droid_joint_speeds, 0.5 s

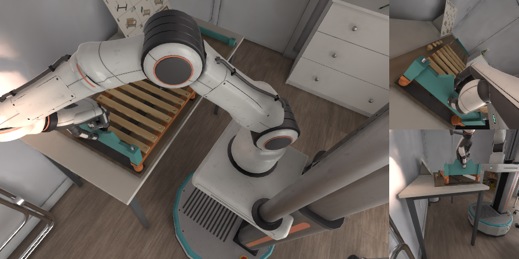R joints -38 42 80 -65 112 89, 542 235 933, -21 -11 -97, 12 -99 8, 12, tips 21 51 176, 33 85 177, 8 84 178, -14 61 79, -31 60 72. Torso joints 541. Base. Camera 81 421 1617, 24 -48 -84, -83 -55 8

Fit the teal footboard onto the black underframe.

[0.00, -0.02, -0.03, -0.03, 0.06, -0.05, 0.83, 0.002, -0.012, 0.000, 0.000, 0.005, 0.000, 0.002, 0.008, -0.001, 0.001, -0.004, 0.022, -0.001, -0.006, 0.015, 0.000, 0.000, 0.000, 0.000]
